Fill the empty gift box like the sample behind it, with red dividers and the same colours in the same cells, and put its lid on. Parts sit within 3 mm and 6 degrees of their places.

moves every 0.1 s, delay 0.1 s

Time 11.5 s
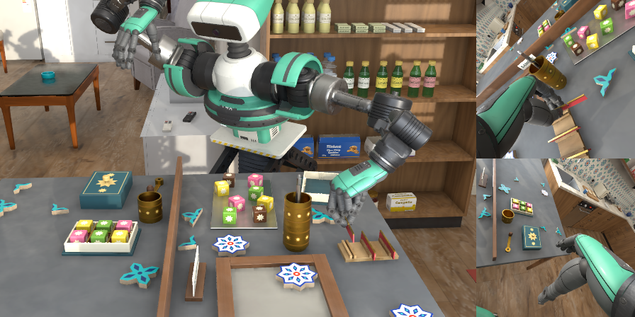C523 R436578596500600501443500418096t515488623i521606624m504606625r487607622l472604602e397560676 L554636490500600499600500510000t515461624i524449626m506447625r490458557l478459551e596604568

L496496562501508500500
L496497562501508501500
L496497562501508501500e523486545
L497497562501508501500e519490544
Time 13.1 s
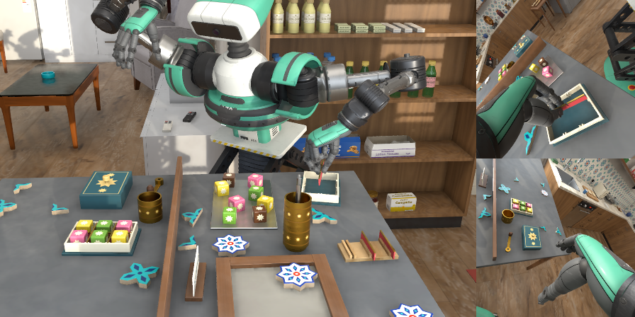C523 R436578596500600500443500418096t515488623i521606624m504606625r487607622l472604602e397560676 L550637551500600500599500484000t515461624i524449626m506447625r490457556l479460552e617591614

Ll501501501
hold
Ll501501501
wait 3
L501504499501498503500
L502509498502496506500
L503511498503496507500
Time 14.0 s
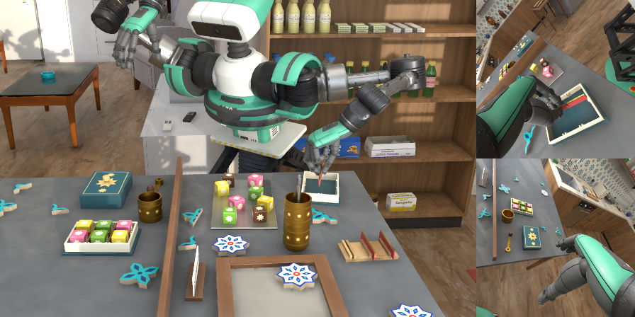C523 R436578596500600500443500418096t515488623i521606624m504606625r487607622l472604602e397560676 L551638551496600502599504486000t515461624i524449626m506447625r490457556l479460552e617592615

L502510499503496506500
L501510500
L499510500
L499512500
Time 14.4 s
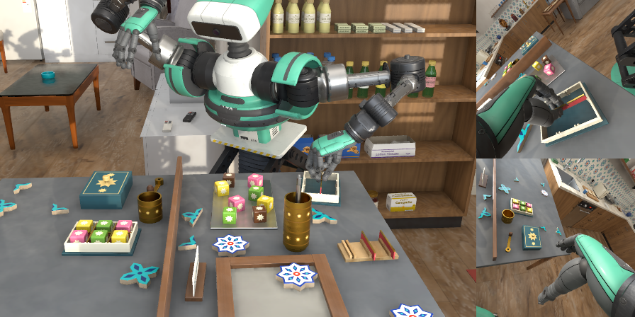C523 R436578596500600500443500418096t515488623i521606624m504606625r487607622l472604602e397560676 L551643550491599504599510490000t515461624i524449626m506447625r490457556l479460552e618593616

L500513500
L500509500
L500504501
hold
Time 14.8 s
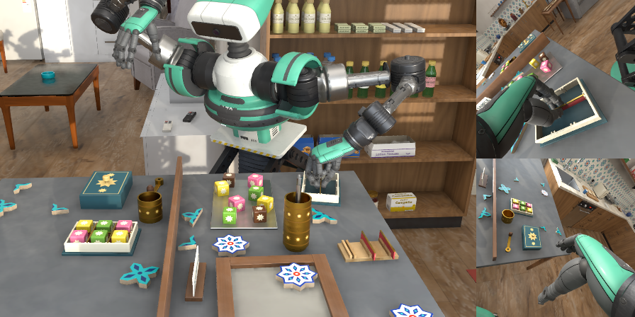C523 R436578596500600500443500418096t515488623i521606624m504606625r487607622l472604602e397560676 L551646550491599504599510490000t515461624i524449626m506447625r490457556l479460552e618593615

hold
Lt501492497i499505498m500503498l500501501
Lt500497499i500502499m500501499l500500501
Lt500501500i500499500m500499500l500499500
Lt500501500i500498500m500499500l500499500
Lt500502500i500498500m500498500
Lt500502500i500497500m500497500
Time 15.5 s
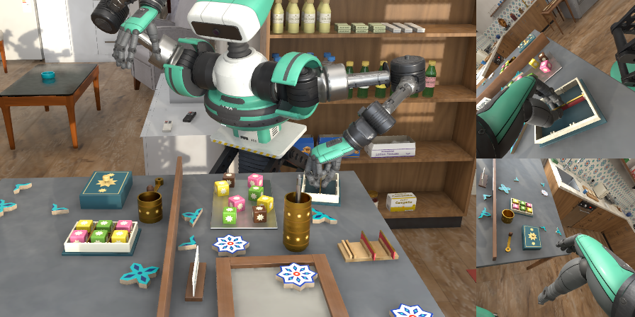C523 R436578596500600500443500418096t515488623i521606624m504606625r487607622l472604602e397560676 L551646551491600504599510490001t515463624i524447626m506446625r489457556l478460552e618593615

Lt500506500i499493500m500494500r500501501l501500501
L500499500t500511500i500488500m500489500r500500503l501501504
Lt500515500i500484500m500486500r500501504l501500503
Lt500514501i500489500m500488501r500502507l500500502
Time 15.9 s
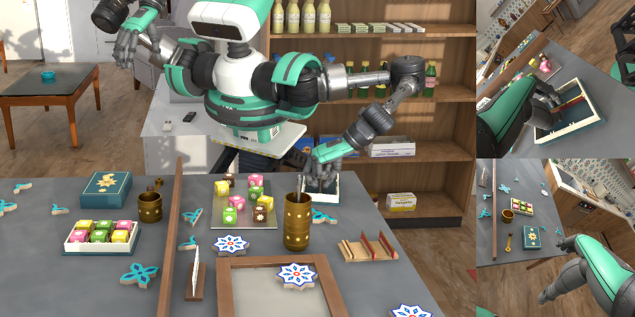C523 R436578596500600500443500418096t515488623i521606624m504606625r487607622l472604602e397560676 L551646551491600504599510490018t515471624i524438626m506437625r490457558l478461555e618593615

Lt500497500i500502499m500502500l500500502
Lt500492500i500506500r500500503
Lm500507500r500500502l501500502
Ll501500502
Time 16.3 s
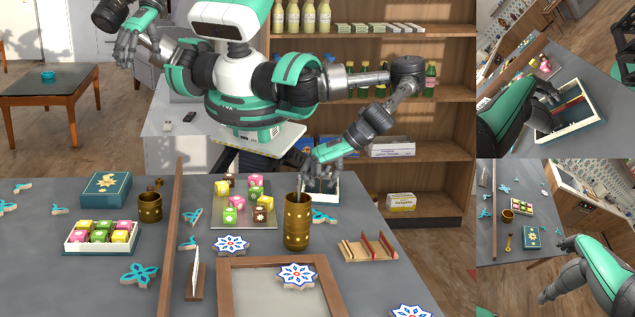C523 R436578596500600500443500418096t515488623i521606624m504606625r487607622l472604602e397560676 L551646551491600504599510490024t515474625i524435625m506434625r490459564l478461557e618593615

hold
Lr500501501l500500502
L500495500
L500487500
L501477500
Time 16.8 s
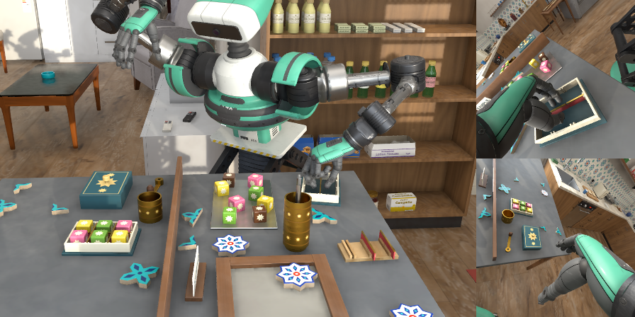C523 R436578596500600500443500418096t515488623i521606624m504606625r487607622l472604602e397560676 L551646551491599504599510490018t515470624i524436626m506437625r490460566l478461560e618593615

L500470500
L500470500l501500500
L500475500
L500485500
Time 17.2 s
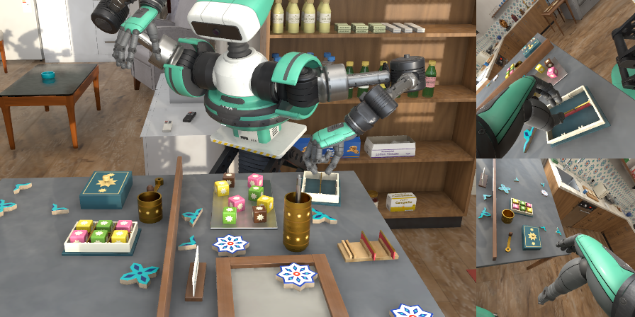C523 R436578596500600500443500418096t515488623i521606624m504606625r487607622l472604602e397560676 L551635550491600504599509490018t515470624i524436626m506437625r490460566l478461560e618592616

L500493500
hold
hold
hold
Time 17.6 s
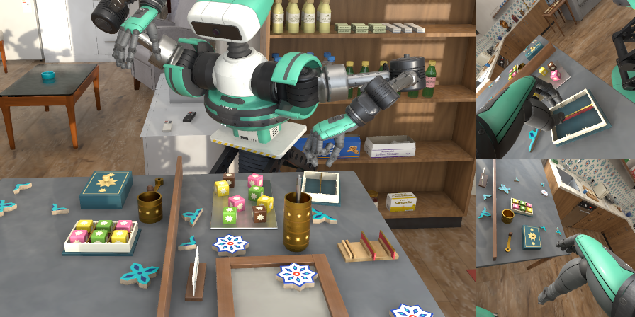C523 R436578596500600500443500418096t515488623i521606624m504606625r487607622l472604602e397560676 L551631550491600504599509490018t515470624i524436626m506437625r490460566l479461560e618592615

B502497503
B507491512
B515482525
B523473539
B531465550
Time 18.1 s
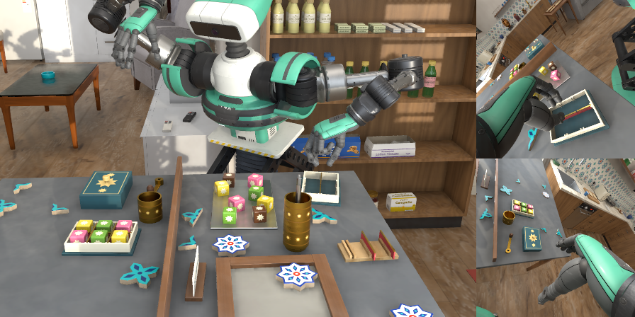C523 R434577592499600500447500415096t515488623i521606624m504606625r487607622l472604602e388560668 L551631552490599503599510494018t515470624i524436626m506437625r490460566l479461560e613592621

B537458559
L498500500 B541454567
B544451572
B547449575
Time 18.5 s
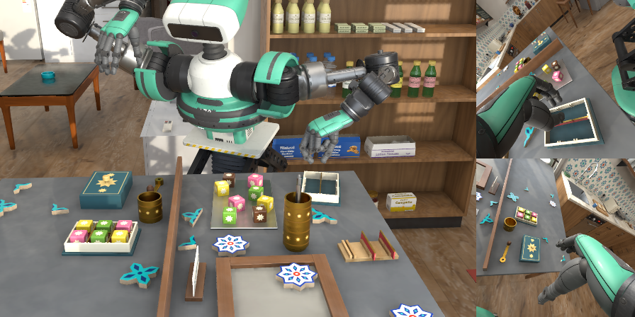C523 R425578576499600500462500407096t515488623i521606624m504606625r487607622l472604602e367560642 L547631557490600502599509512018t515470624i524436626m506437625r490460566l479461560e596592637

B547448576
B546449575
B543452570
B539457563
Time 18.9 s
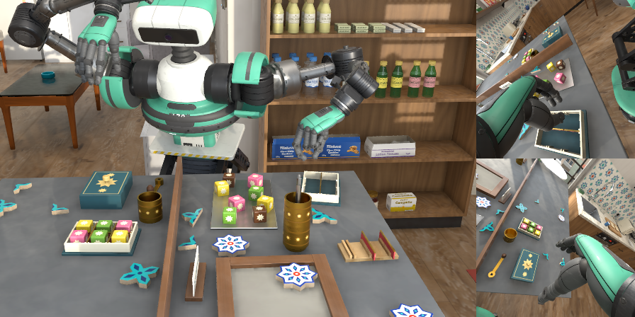C523 R419578555500600500483500402096t515488623i521606624m504606625r487607622l472604602e348560607 L542631562490600500594509533018t515470624i524436626m506437625r490460566l479461560e573592651

B533463554
B526469544
B518477532
B511487519
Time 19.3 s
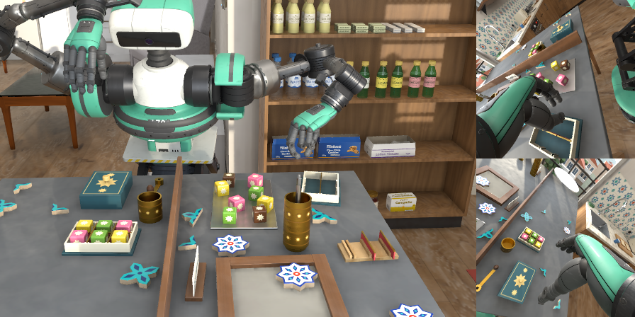C523 R418578541500600500496500400096t515488623i521606624m504606625r487607622l472604602e341560588 L539631565490600498589509545018t515470624i524436626m506437625r490460566l479461560e560592656

hold
hold
hold
hold
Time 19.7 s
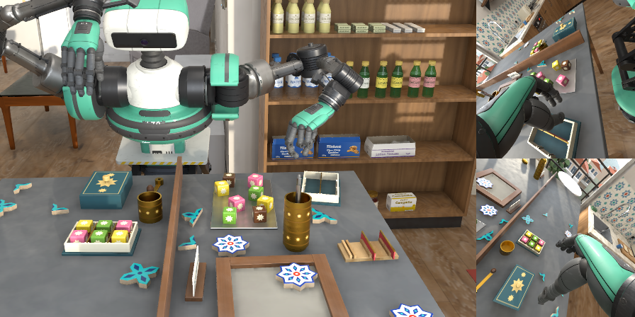C523 R419578538499600500499500400096t515488623i521606624m504606625r487607622l472604602e340560582 L539631566490599498587510548018t515470624i524437626m506437625r490460566l479461560e557592657

hold
hold
hold
hold
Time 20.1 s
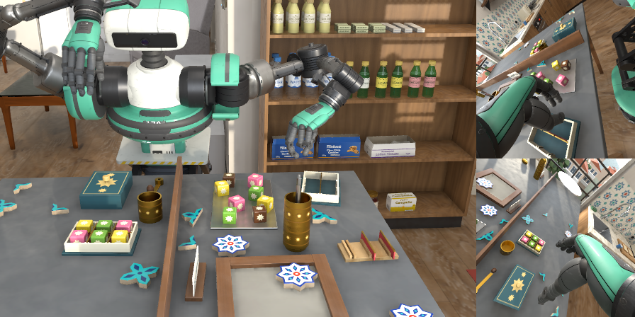C523 R418578538499600500499500400096t515488623i521606624m504606625r487607622l472604602e340560582 L538631566490600498587509548018t515470624i524436626m506437625r490460566l479461560e557592657

hold
hold
L502500494500494500500
L504500488501488500500
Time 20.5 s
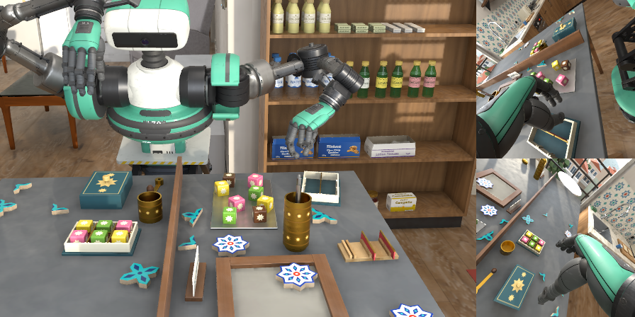C523 R418578538499600500499500400096t515488623i521606624m504606625r487607622l472604602e340560582 L538631566490600498587509548018t515470624i524436626m506437625r490460566l479461560e557592657

L507500480501480500500
L508500474501473500500
L510500469501468500500
L511499467501466500500
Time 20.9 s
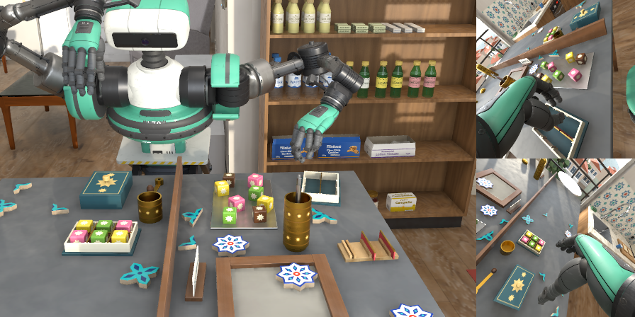C523 R418578538499600500499500400096t515488623i521606624m504606625r487607622l472604602e340560582 L541632558491600497572508569018t515470624i524437626m506437625r490460566l479461560e557590656

L511500466501465500500
L510500465501465500500
L510500465501465500500
L511500466501465500500
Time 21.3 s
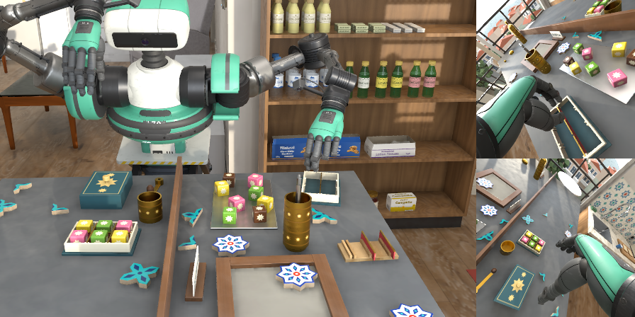C523 R418578538499600500499500400096t515488623i521606624m504606625r487607622l472604602e340560582 L546632543493600496526506596018t515470624i524437626m506437625r490460566l479461560e557580650

L511500466501465500500
L510500465501465500500
L510500465500465499500
L510500465501465499500e499482455
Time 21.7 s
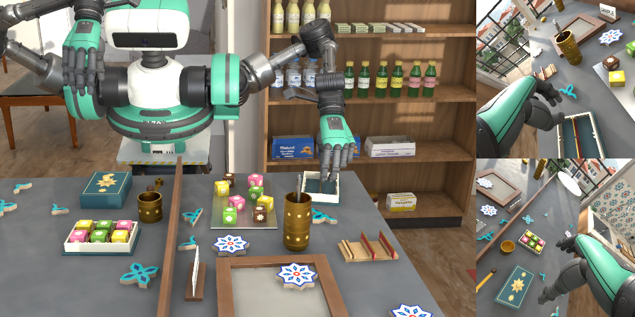C523 R418578538499600500499500400096t515488623i521606624m504606625r487607622l472604602e340560582 L551632529495600496478503597018t515470624i524437626m506437625r490460566l479461560e557569636

L511500465501465500500e501490451
L511500465501465500500e499494447
L512500465501464499500e493491445
L512500466501465499500e483486441
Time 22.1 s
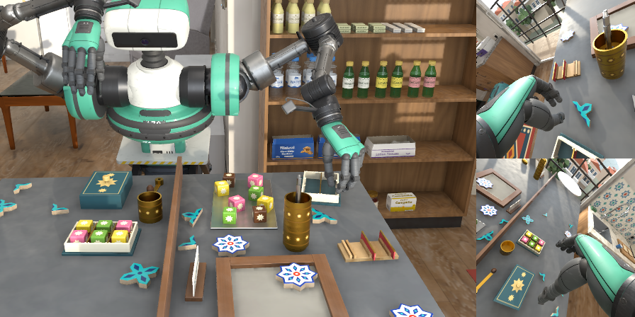C523 R418578538499600500499500400096t515488623i521606624m504606625r487607622l472604602e340559582 L555632516497600496439501579018t515470624i524437626m506437625r490460566l479461560e557566621

L512500465501465500500e475484440
L511500465501465500500e470490439
L510501465501465500500e473505439
L510501466501466500500e478519442
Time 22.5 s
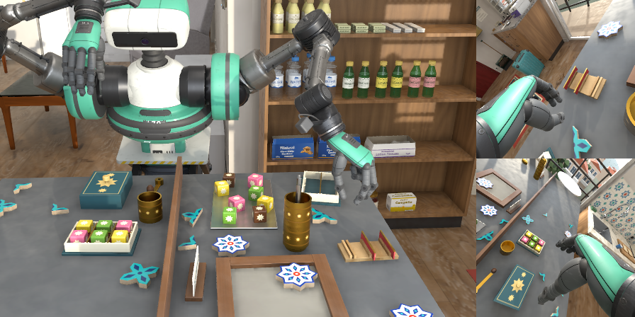C523 R418578538499600500499500400096t515488623i521606624m504606625r487607622l472604602e340560582 L561632500500600498406500534018t515470624i524437626m506437625r490460566l479461560e545562590

L511502468501468500500e480529445
L510504472501471500500e478533448
L507511481501480500500e484531462
L504515490500489500500e493522481
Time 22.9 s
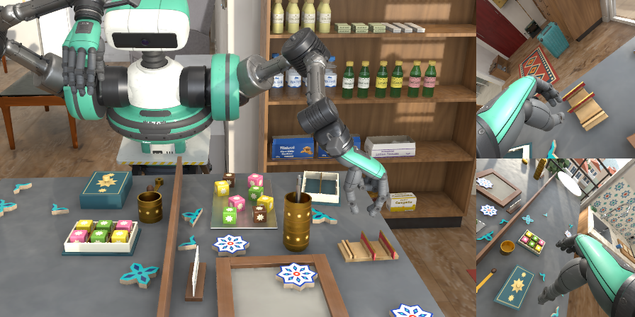C523 R418578538499600500499500400096t515488623i521606624m504606625r487607622l472604602e340560582 L564633488500600500400500492018t515470624i524437626m506437625r490460566l479461560e537574570

L503511497e499512491
L502504500500499499500e500505497
hold
hold
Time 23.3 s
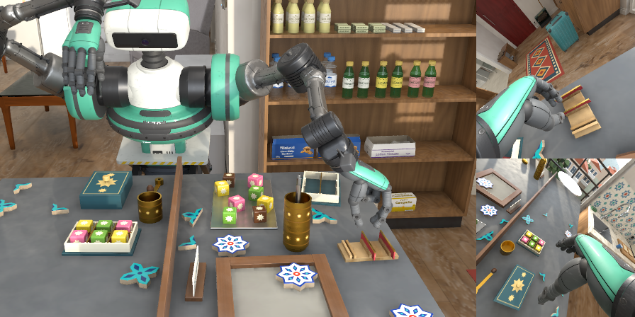C523 R418578538499600500499500400096t515488623i521606624m504606625r487607622l472604602e340560582 L565637486500600500401500486018t515470624i524437626m506437625r490460566l479461560e537577568

L499505499500502500500
L499511499499503500500
L499516500
L499515500500502500500
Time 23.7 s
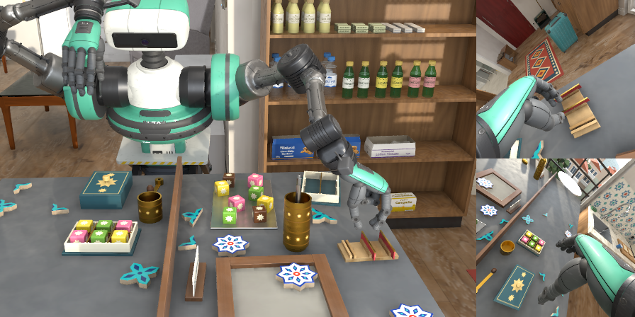C523 R418578538499600500499500400096t515488623i521606624m504606625r487607622l472604602e340560582 L565640486500600500401500488018t515470624i524437626m506437625r490460566l479461560e538578568

L499514500
L500511500
L500507500
hold
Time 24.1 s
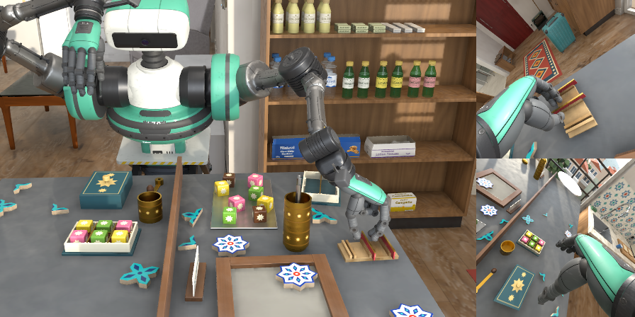C523 R418578538499600500499500400096t515488623i521606624m504606625r487607622l472604602e340560582 L565645486500600500401500490018t515470624i524437626m506437625r490460566l479461560e538579568

hold
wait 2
Lt500497500i500504500m500503500
Lt500495500i500506500m500505500
Lt500495500i500506500m500505500
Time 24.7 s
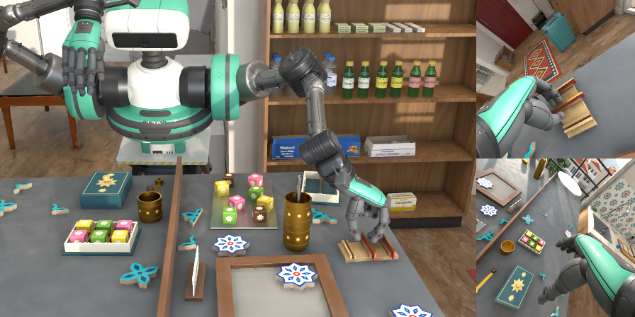C523 R418578538499600500499500400096t515488623i521606624m504606625r487607622l472604602e340560582 L564646486500600500401500489015t515469624i524438626m506438625r490460566l479461560e538580568

Lt500495500i500507500m500505500
Lt500495500i500507500m500505500
Lt500495500i500506499m500505500
Lt500495500m500505500
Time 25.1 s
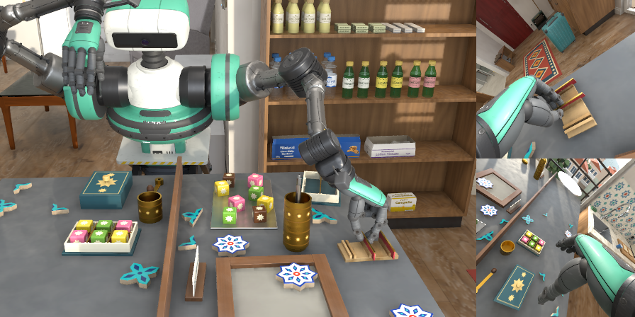C523 R418578538499600500499500400096t515488623i521606624m504606625r487607622l472604602e340560582 L565646486500600500401500489001t515462625i524447626m506446626r490460566l479461560e538580568

Lt500498499i499503499m500501499
Lt501493497i498505498m500502498r500500499l500500499
Lt501489496i498507498m500504497r500500497l500500497
Lt501489496l501500497
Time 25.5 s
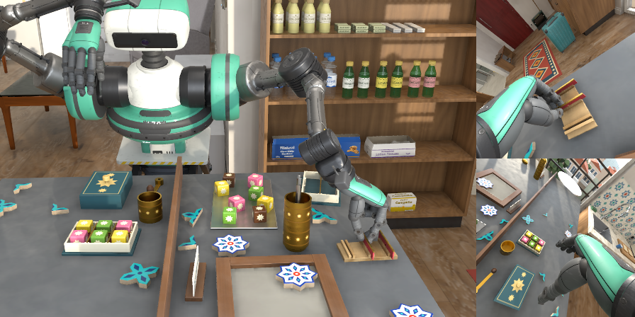C523 R418578538499600500499500400096t515488623i521606624m504606625r487607622l472604602e340560582 L565646486500600500401500489000t515461624i524448626m506447625r490460565l479461559e538580568

Lm500504498r500500497
L500496501t501489496i498507497r500500497l501499497
L500488501
L500480505500503500500r500500497l500500498
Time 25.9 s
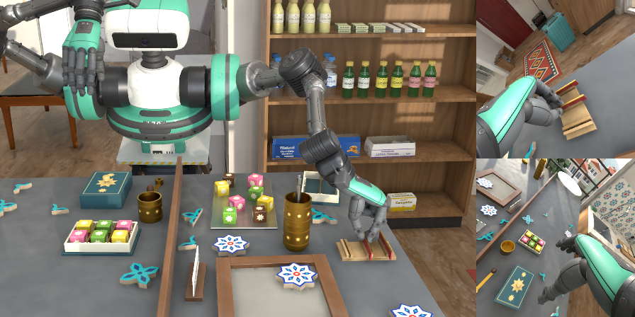C523 R418578538499600500499500400096t515488623i521606624m504606625r487607622l472604602e340560582 L565644486500600500401500489000t515461624i524449626m507447625r490460561l479460555e538579568

L499476515500512500500i498506498r500499497l500500498
L498478528500521500500
L497485538500528501500m499505498r500499498l500499498
L496493543500532501500
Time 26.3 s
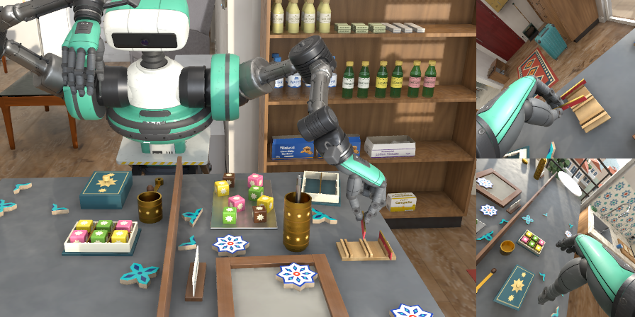C523 R418578538499600500499500400096t515488623i521606624m504606625r487607622l472604602e340560582 L564636494501600500400501509000t515461624i524449626m507447625r490459558l479460553e545574578

L495497544500534500500
L494498542500533500500t502489497r500499499l500499499
L494498538501530500500
L494499533501527500500
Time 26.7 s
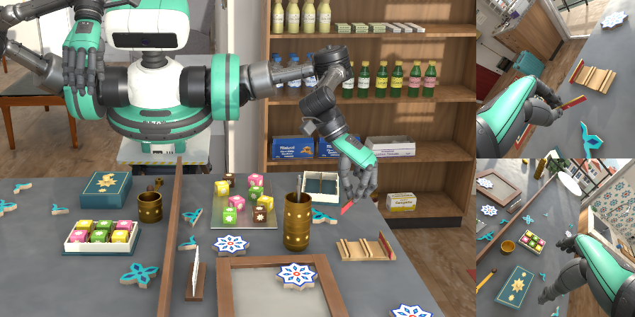C523 R418578538499600500499500400096t515488623i521606624m504606625r487607622l472604602e340560582 L562634513500600499418500557000t514461624i524449626m506447625r490458557l478458552e565591610

L494499533501527500500t502489496r500499499e503597526
L495499538501530500500e491588526
L499498545501531500500
L499497547501532500500
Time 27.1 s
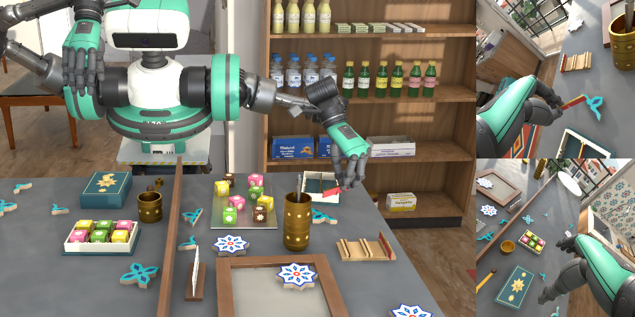C523 R418578538499600500499500400096t515488623i521606624m504606625r487607622l472604602e340560582 L559634527500600499448501586000t514461624i524449626m506447625r490458556l478458551e563628621

L498498546502533500500
L497498545502534500500
L497499543502533500500
L497500541501531500500e489512520
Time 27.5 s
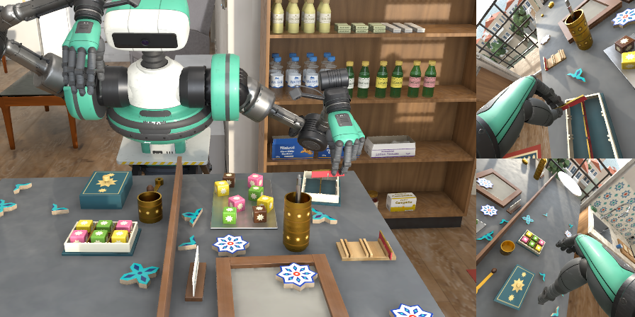C523 R418578538499600500499500400096t515488623i521606624m504606625r487607622l472604602e340560582 L558632543500600499487501599000t514461624i524449626m506447625r490458556l478458551e557641627

L498504533501524500500e493505521
L499511521502515501500e493504517
L500513509502507501500e494505509
L500507503
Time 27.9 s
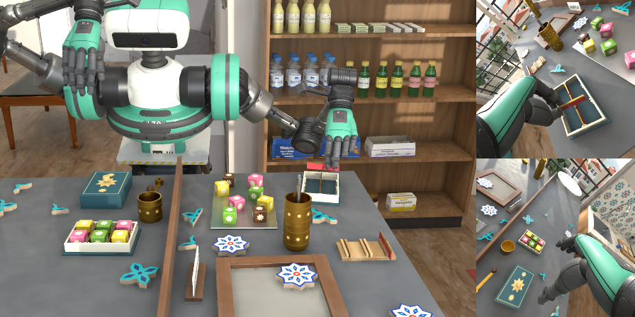C523 R418578538499600500499500400096t515488623i521606624m504606625r487607622l472604602e340559582 L557636554500600500517500599000t514461624i524449626m506447625r490458556l478458551e552646635

hold
hold
hold
L501500500
Ll501501501
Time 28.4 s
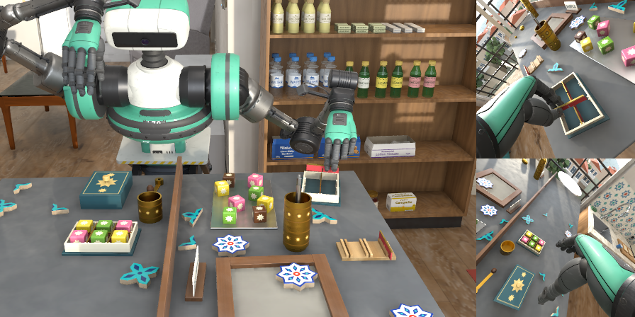C523 R418578538499600500499500400096t515488623i521606624m504606625r487607622l472604602e340559582 L557636555500600501517499599000t514461624i524449626m506447625r490458556l478458551e552646636

L500500500
hold
Ll501501501
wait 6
L500503501498498501500
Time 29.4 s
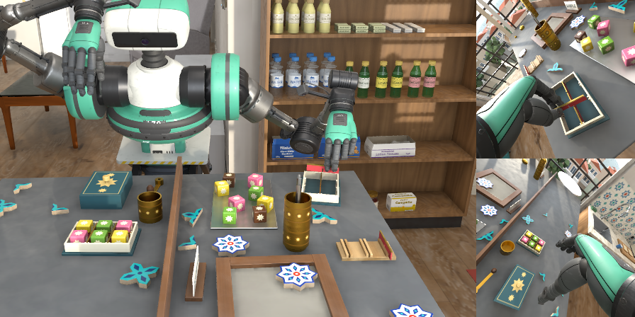C523 R418578538499600500499500400096t515488623i521606624m504606625r487607622l472604602e340559582 L557636555500600501517499599000t514461624i524449626m506447625r490457556l479460552e552646636

L499506501495496501500
L499508501494495501500
L498508501494495501500
L499508501496496501500
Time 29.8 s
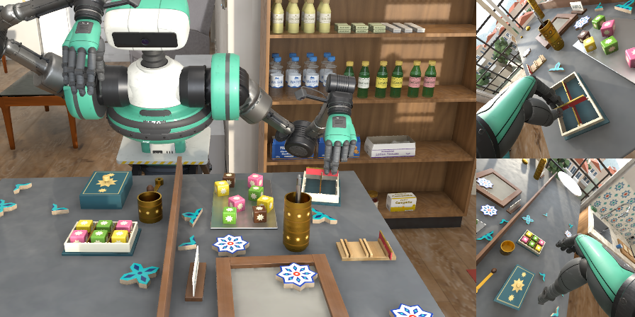C523 R418578538499600500499500400096t515488623i521606624m504606625r487607622l472604602e340559582 L557639555498600493511507599000t514461624i524449626m506447625r490457556l479460552e547651638

L499508501497497501500
L500509500
L500510500
L500511500
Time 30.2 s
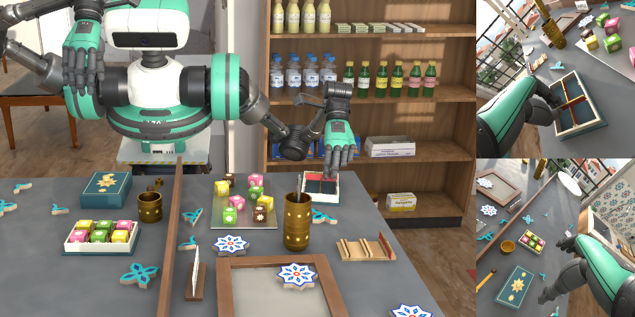C523 R418578538499600500499500400096t515488623i521606624m504606625r487607622l472604602e340559582 L556643555498600491508510599000t514461624i524449626m506447625r490457556l479460552e543654640

L500511501
L500508501
hold
hold
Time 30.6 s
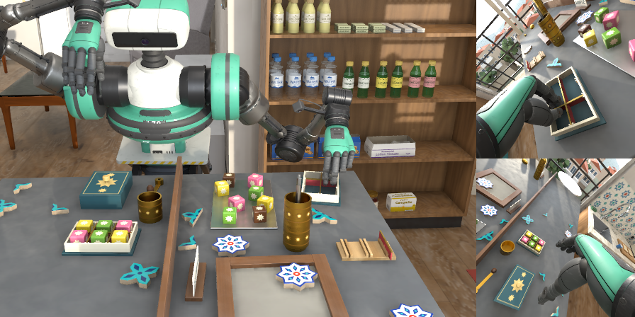C523 R418578538499600500499500400096t515488623i521606624m504606625r487607622l472604602e340559582 L556646555498600491508510599000t514461624i524449626m506447625r490457556l479460552e541656642

Lt501492497i499505498m500504498l500501501
Lt500497499i500502499m500501499l500500501
Lt500501500i500499500m500499500l500499500
Lt500501500i500498500m500498500l500499500
Lt500502500i500498500m500498500
Lt500502500i500497500m500498500
Lt500505500i499493500m500495500r500501501l501501501
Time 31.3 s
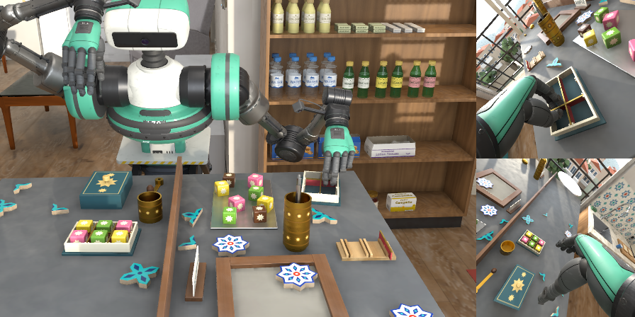C523 R418578538499600500499500400096t515488623i521606624m504606625r487607622l472604602e340559582 L556646555498600491508509599003t514463624i524446626m506444625r490457556l478460553e541656642

Lt501511500i499490500m500489500r500501504l500500503
Lt501515500i499488500m500489500l500500503
Lt500518500i500487500m500487500r500501507l500500502
Lt500509501m500491501l500500502
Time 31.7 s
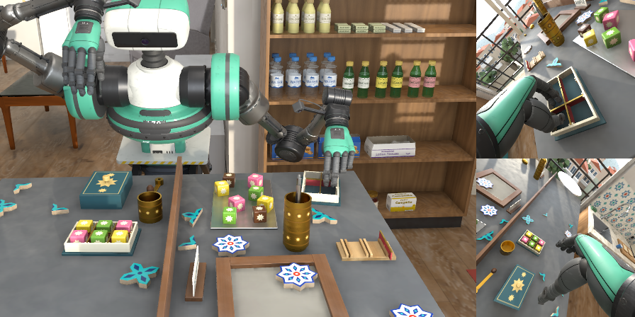C523 R418578538499600500499500400096t515488623i521606624m504606625r487607622l472604602e340559582 L556646555498600491508509599031t515478624i523433626m506432625r490459561l478460556e541656642

Lt500491500i501504500m500505500r500501505
Ll500500502
hold
Ll501501502
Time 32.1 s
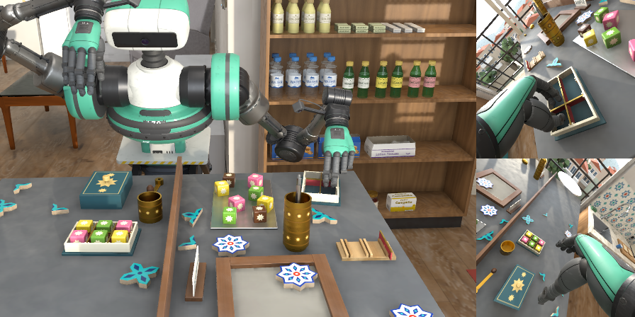C523 R418578538499600500499500400096t515488623i521606624m504606625r487607622l472604602e340559582 L556646555498600491508509599021t515471625i524435626m506435625r490460566l478460558e541656642

Lt500499500
L500499500
L500492500
L500482499500499500500
L503476489500491501500
